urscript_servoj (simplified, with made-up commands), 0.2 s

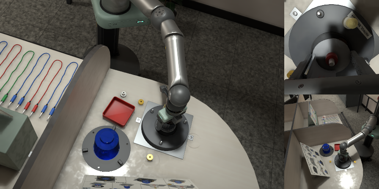R joints -23 78 -66 39 63 85 -30, 757 71 67, 0 0 -100, -31 95 0, 79. Torso joints 438. Base. Camera 1218 -300 1169, -47 23 -85, 25 96 12
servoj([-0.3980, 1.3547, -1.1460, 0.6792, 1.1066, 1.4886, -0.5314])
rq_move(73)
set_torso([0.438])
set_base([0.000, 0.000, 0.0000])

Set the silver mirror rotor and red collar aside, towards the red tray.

servoj([-0.4042, 1.3541, -1.1494, 0.6867, 1.1029, 1.4823, -0.5322])
rq_move(96)
set_base([0.000, 0.000, -0.0004])
